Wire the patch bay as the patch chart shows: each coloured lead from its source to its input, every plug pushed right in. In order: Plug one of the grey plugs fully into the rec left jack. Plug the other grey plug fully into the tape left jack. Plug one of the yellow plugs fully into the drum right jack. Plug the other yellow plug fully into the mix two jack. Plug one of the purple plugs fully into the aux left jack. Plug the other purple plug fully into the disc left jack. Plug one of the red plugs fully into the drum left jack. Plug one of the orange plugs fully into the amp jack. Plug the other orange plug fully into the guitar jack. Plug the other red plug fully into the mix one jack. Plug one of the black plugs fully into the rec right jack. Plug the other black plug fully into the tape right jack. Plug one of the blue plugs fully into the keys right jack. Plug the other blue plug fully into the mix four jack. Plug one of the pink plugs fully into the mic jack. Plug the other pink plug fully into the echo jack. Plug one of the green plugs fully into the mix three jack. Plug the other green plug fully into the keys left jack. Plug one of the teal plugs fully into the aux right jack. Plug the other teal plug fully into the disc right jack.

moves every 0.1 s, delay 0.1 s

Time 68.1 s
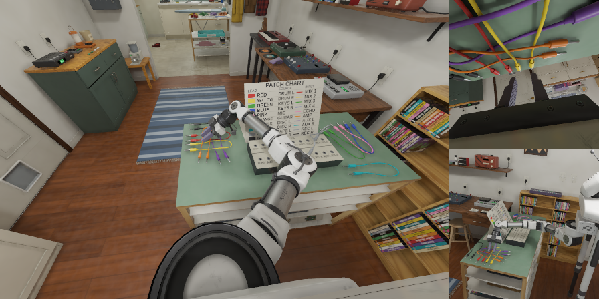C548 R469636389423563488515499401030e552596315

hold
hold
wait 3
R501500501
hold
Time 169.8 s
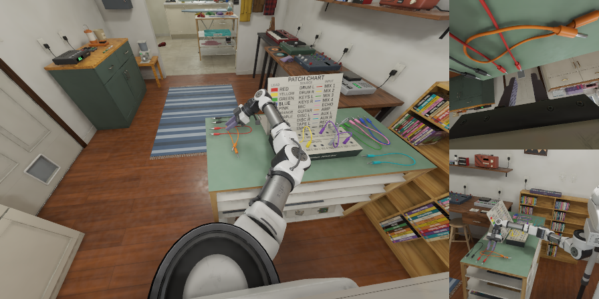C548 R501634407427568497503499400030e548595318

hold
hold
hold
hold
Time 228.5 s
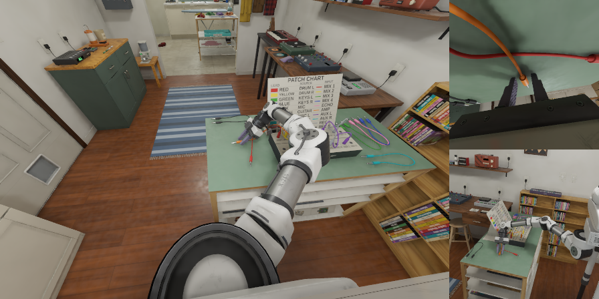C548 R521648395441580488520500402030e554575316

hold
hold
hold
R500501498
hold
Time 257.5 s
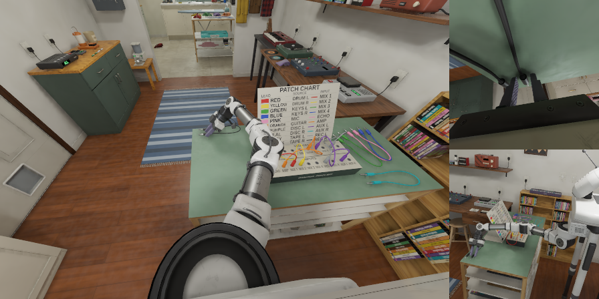C548 R473648411436577493511500401019e532593329

hold
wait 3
R500495499
R500487499
R500472498
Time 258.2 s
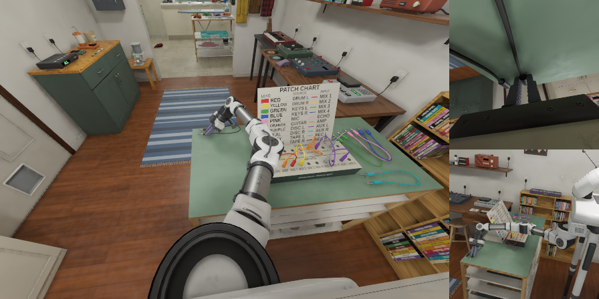C548 R473648411436577493511500401013e532592328

R500459495e512479497
R501446492e515472496
R501439489e516468494
R501436487e515468493
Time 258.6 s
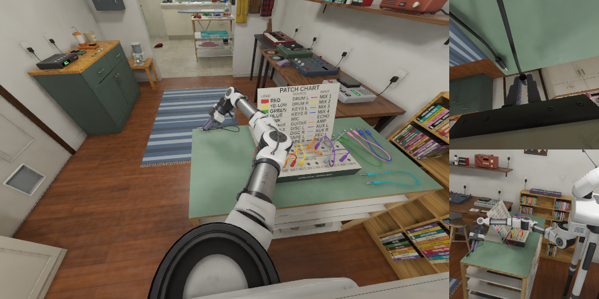C548 R473632409436577493511500401013e536585327

R501435485e514468491
R501435481e513467491
R501437478e513469489
R501438474e514470487
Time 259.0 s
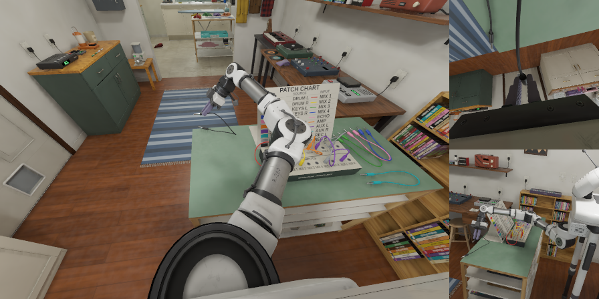C548 R473605403436577493511500401013e543570324

R501441470e515471484
R502444466e517471480
R502446462
R503450457
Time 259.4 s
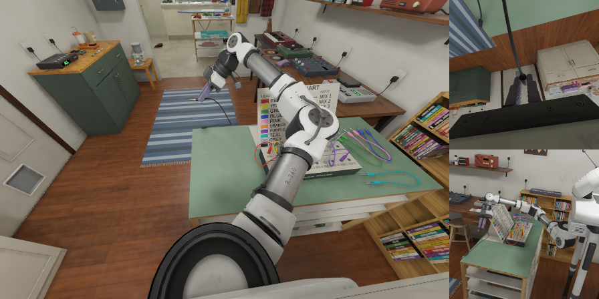C548 R474579390436577493511500401013e550558317

R502454453e519485477
R503459449e520491477
R503463445e520491475
R503468441e521491471
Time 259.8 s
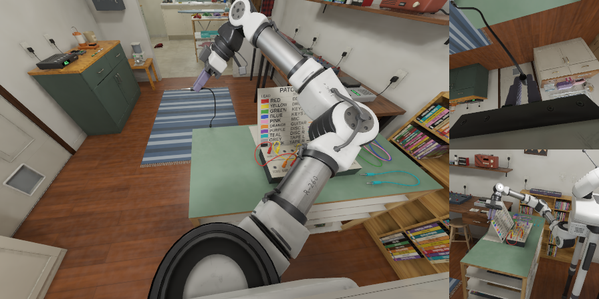C548 R474559371436576493511501401013e558550306

R503473438499499499500e520502476
R504480437e520507477
R504485437e521505472
R504489437e520502468
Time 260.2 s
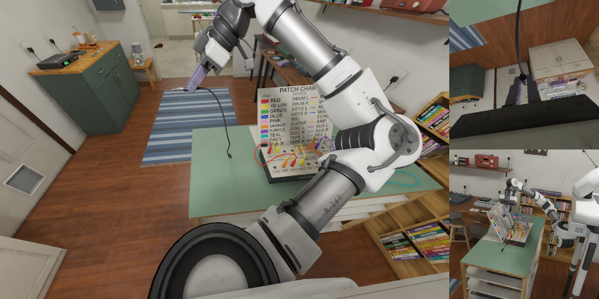C548 R475548345437577493511500401013e567550295

R503491441e518503469
R502495455
R502497470
R501498485500500501500
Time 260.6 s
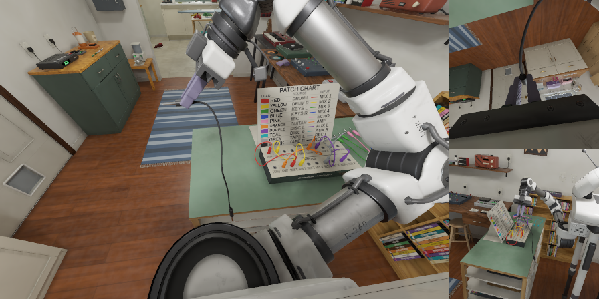C548 R476544322437577493511500401013e574550283

hold
hold
hold
hold
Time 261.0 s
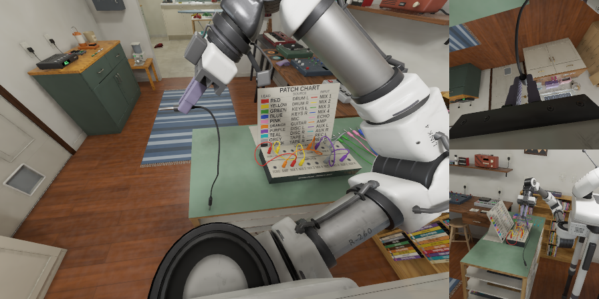C548 R477543318436577493511500401013e575551281

hold
hold
hold
B499500500
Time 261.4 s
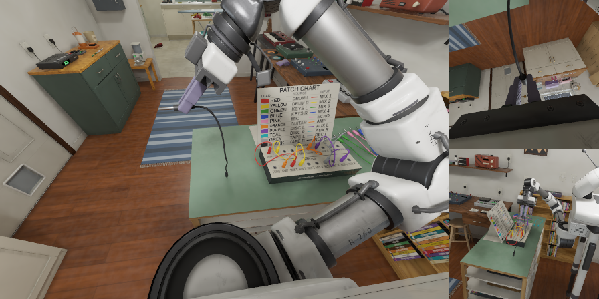C548 R477543318436577493511500401013e575551281

B495496500
B488489500
B479480500
R502499499500500500500 B471473500
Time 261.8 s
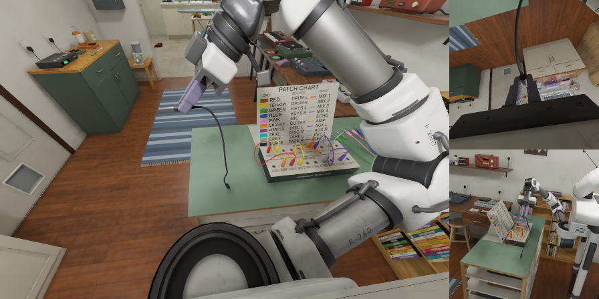C548 R477544318436577493511500401013e575551281

B465467500
B461463500
B459461499
B458461499
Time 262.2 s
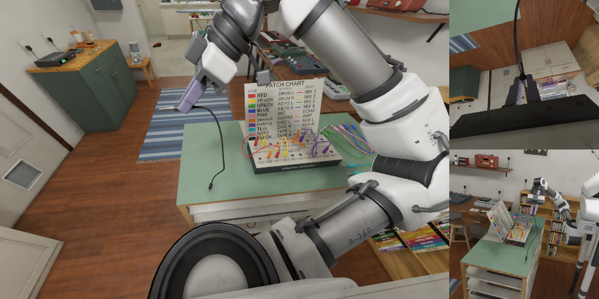C548 R477544318436577493511500401013e575550281

B459462500
B462464500
B467468500
B473474500
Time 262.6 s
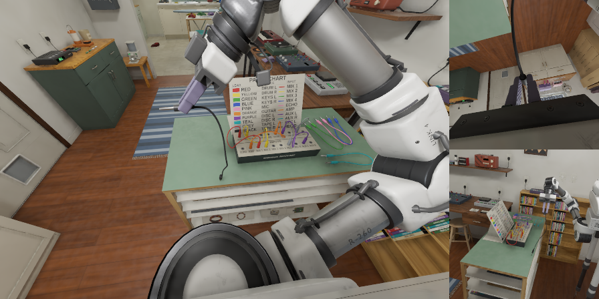C548 R477543318436577493511500401013e576551280

B480481500
B488489500
hold
hold
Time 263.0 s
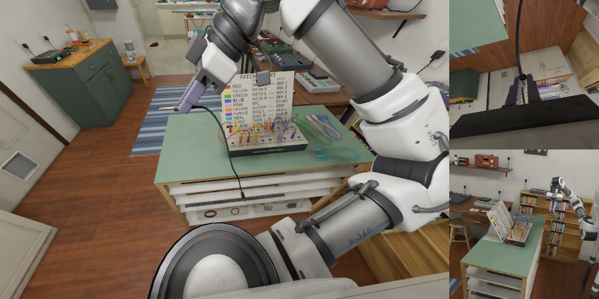C548 R477543318436577493511500401013e574551281

B500500500
hold
hold
hold
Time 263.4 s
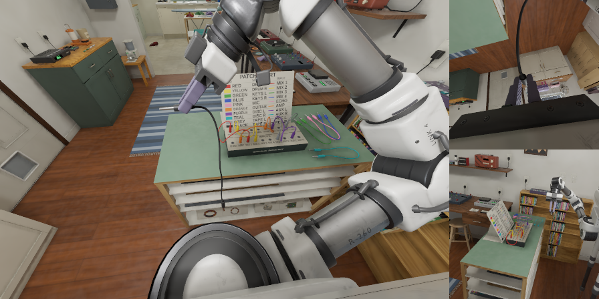C548 R477543318436577493511500401013e575551281

hold
hold
hold
hold
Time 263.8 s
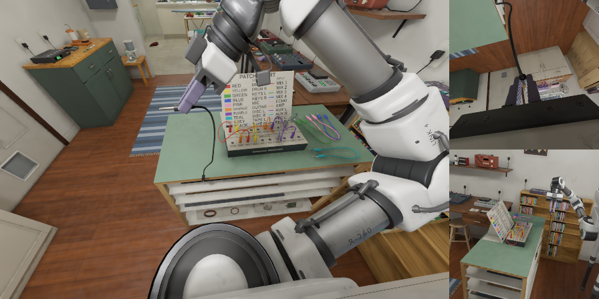C548 R477543318436577493511500401013e575551281

hold
hold
hold
hold
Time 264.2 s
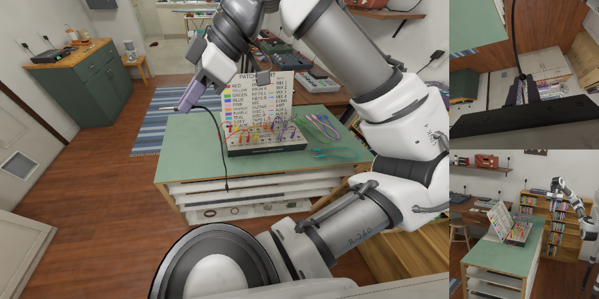C548 R477543318436577493511500401013e575551281

hold
hold
R502500500
R509502500500498498500
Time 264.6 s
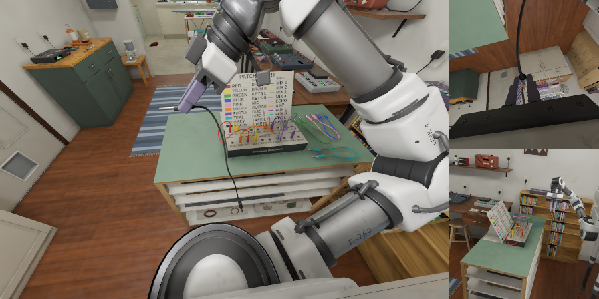C548 R477543318436577493511500401013e575551281

R519504501501495496500
R535507501501491492500
R550508502502488489500
R560506502504485486500e503502494
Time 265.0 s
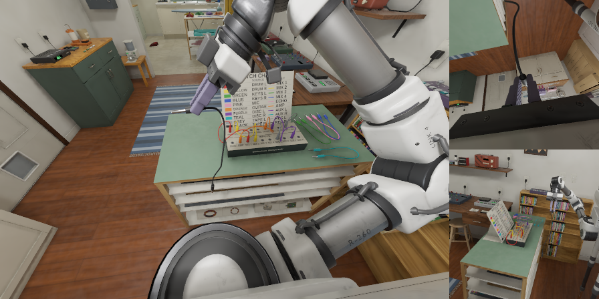C548 R485545318441580489518500402013e576553281

R564504502505483485500e504488480
R565505501506483484500e503472464
R564509500507482483500e500460448
R562517497508481483500e498463443
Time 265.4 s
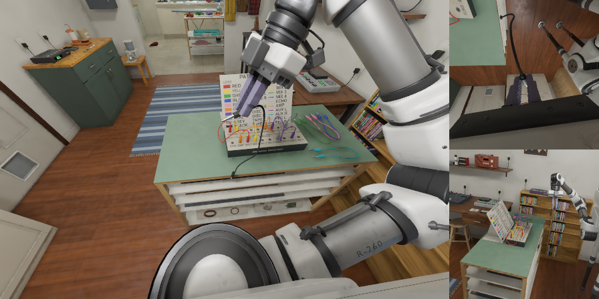C548 R514548319465592484543501410013e578545266

R559525495510481483500e500480447
R554532494512481483500e503497452
R548537494514480484500e503503449
R542540493515479485500e500505443
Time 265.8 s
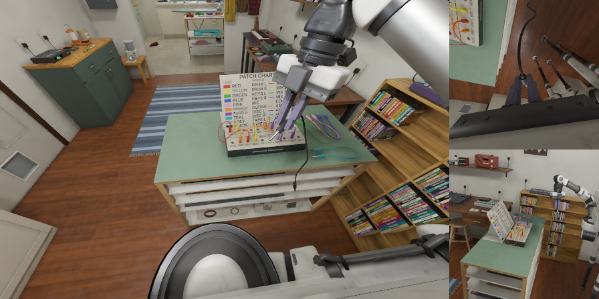C548 R537560316492599493566501425013e578541245

R538541493516479486500e500515443
R534541496517480487500e503531450
R531539501518480488500e512561465
R528535508519480490500e516589485
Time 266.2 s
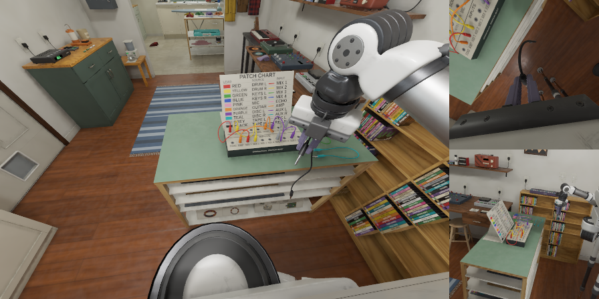C548 R552575314509599514584500445013e579548228

R526531516520480492500
R522525522520481493500e500592501
R519519527520481494500e493588509
R517515536518484496500e492563509
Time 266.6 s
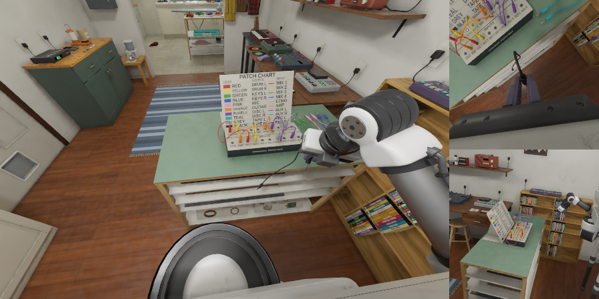C548 R564589321512587548597500475013e582594225

R516511543514487498500e495535512
R514506551510490499500e501517525
R512503559508493499500e503512541
R510503564506495499500e504507547
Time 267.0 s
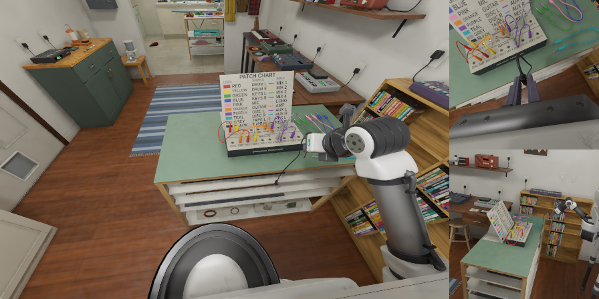C548 R571593340505576565600500493013e581605235

R509503565506495500500e503502546
R508505564506495500500e501500543
R508510563506495500500e498503540
R506520558507494501500e494511533
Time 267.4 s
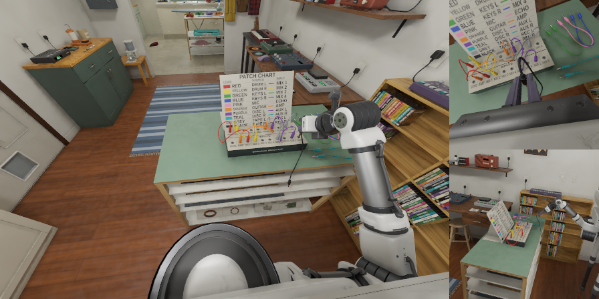C548 R574595363501571570600500499013e582605249

R505529550508494501500e490520524
R504537537508494501500e488526513
R502540524507495501500e487528504
R501537512504497501500
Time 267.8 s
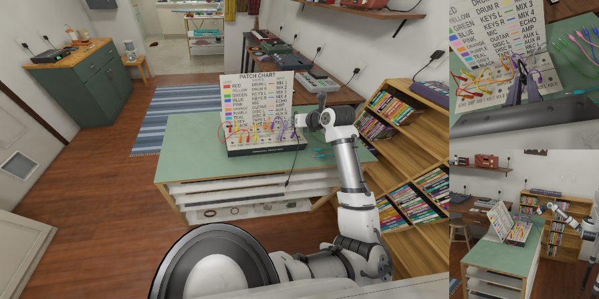C548 R577609385493563577600499510013e577615260

R500531505502498501500
R500522502
R500513500
R500506500
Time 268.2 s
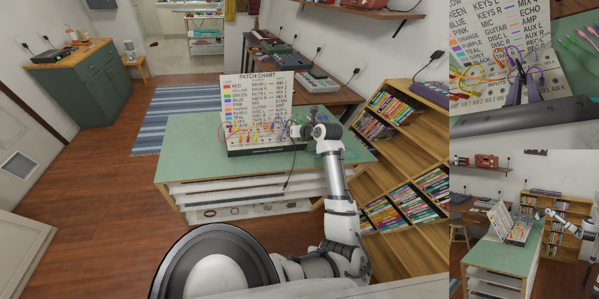C548 R577620387490561579599500512013e574621259

hold
hold
hold
hold
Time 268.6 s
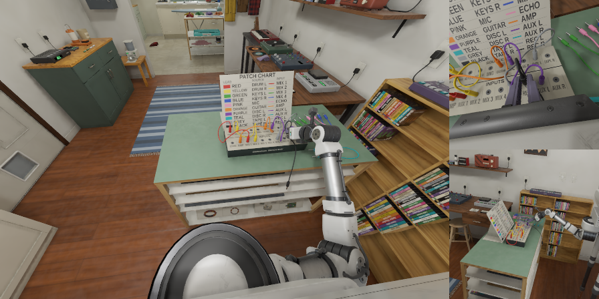C548 R578622387490561579599500512013e573622259

hold
hold
hold
hold
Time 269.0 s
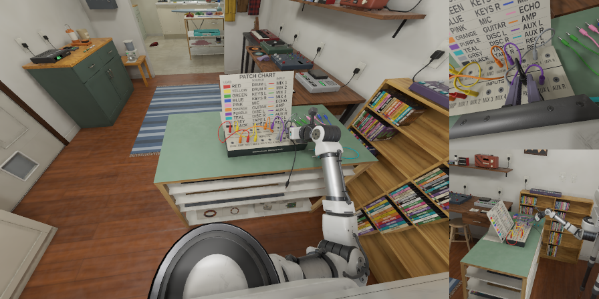C548 R577622387490561579599500512013e573622259

hold
hold
hold
hold
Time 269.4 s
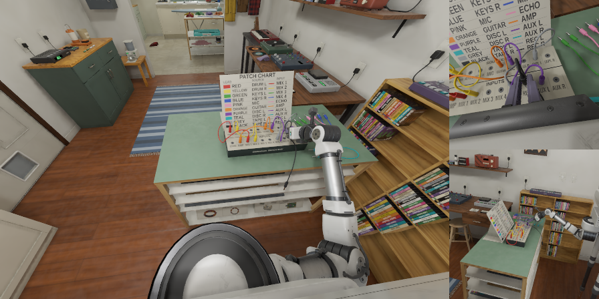C548 R577622387490561579599500512013e573622259

hold
hold
R500501500
R499503501
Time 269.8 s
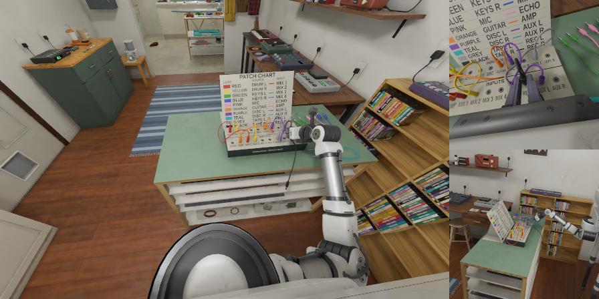C548 R577622387490561579599500512013e573622259

R499504502
R499505502
R500505502
R500504503
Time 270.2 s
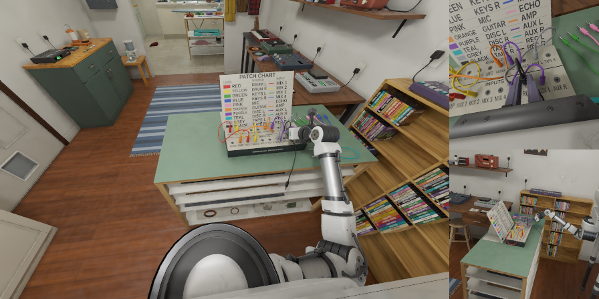C548 R577624388490561579599500512013e573623259

R500503504
R500503503
R500503502
R500504501
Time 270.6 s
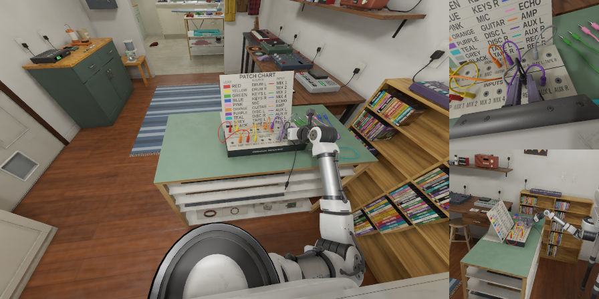C548 R577625389490561579599500512013e572623260

R501505499
R500507499
R500506500
R500505500e500501498
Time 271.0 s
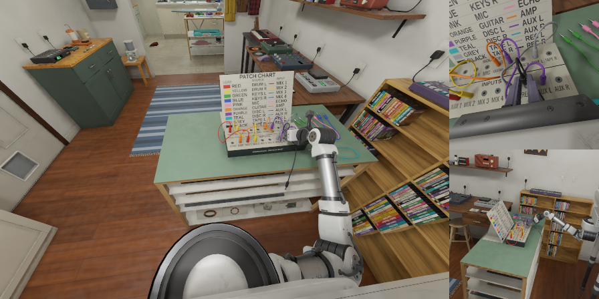C548 R577627389490561579599500512013e572625260

R500506500e500501498
R500508500e499502498
R500509500
R500510501
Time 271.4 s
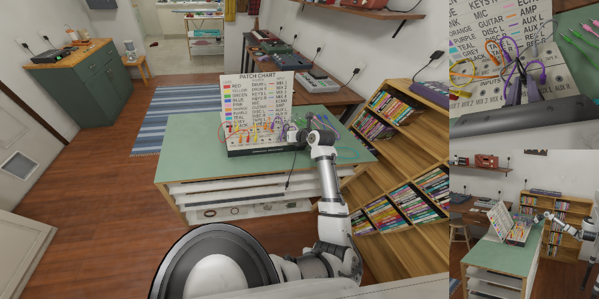C548 R577628389490560579599500512013e572625259

R500509500
R500511500
R500514501
R500516501
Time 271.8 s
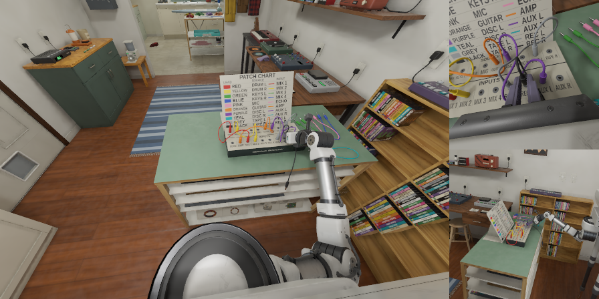C548 R577629389491559580599500512013e571626259

R500518500
R500515500
R500511500
hold
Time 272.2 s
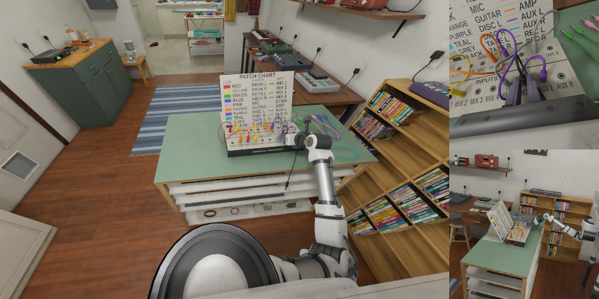C548 R577632389490560580599500512013e570628259

hold
hold
R500504500499500500500
R499501500500500500510
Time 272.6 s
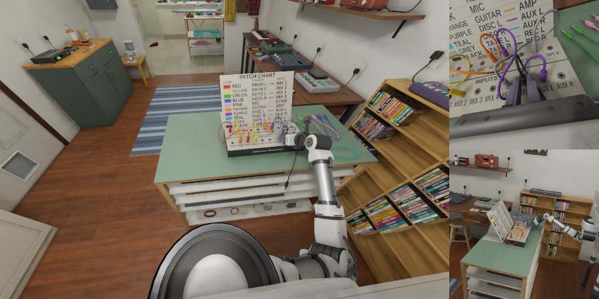C548 R577632389490559580599500512013e570628259

R499501500500500500508
hold
hold
hold
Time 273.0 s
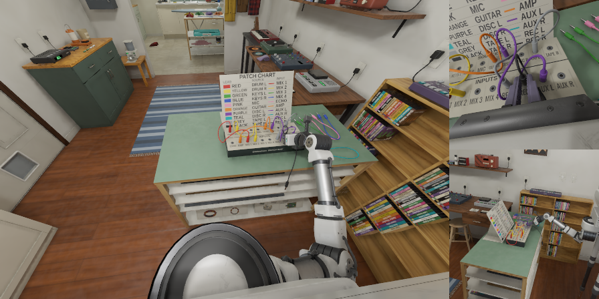C548 R577632389491559580599499512014e570628258

hold
R501498499
R501496496
R501491491
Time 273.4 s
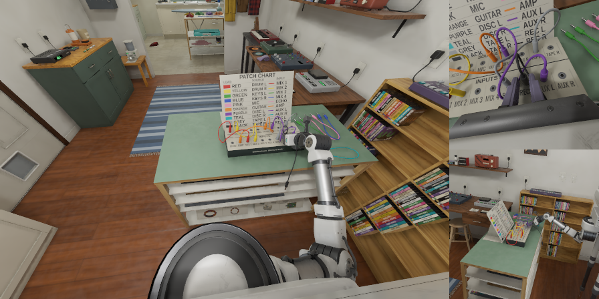C548 R577632389490559580599500512021e570628258

R503482480
R504475473
R503481480e500502491
Re491512506
